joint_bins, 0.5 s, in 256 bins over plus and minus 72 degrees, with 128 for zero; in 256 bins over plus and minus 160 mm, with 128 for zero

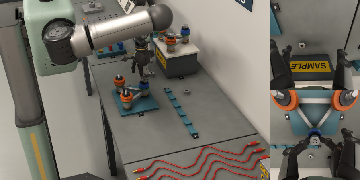R joints 99 5 -109 105 -70 3 95, 420 34 119, 1 0 -100, -8 100 0, 23, tips 0 -22 145, 23 78 145, 0 19 146, -23 77 145. L joints 106 48 -127 109 -63 2 51, 491 283 96, 1 -1 -100, 12 99 -1, 126, tips 0 76 145, 23 -102 129, 0 -74 147, -23 -102 130. Torso joints 805. Base. Camera 45 -1434 1067, 18 81 -56, 96 -26 -6

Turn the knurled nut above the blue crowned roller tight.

127 129 129 128 128 127 225 21 128 115 132 128 128 128 128 146 135 128 128 128 128 128 128 128 128 128 128 255 128 128 128 128 128 128 128 128 128 128 128 128 128 128 128 128
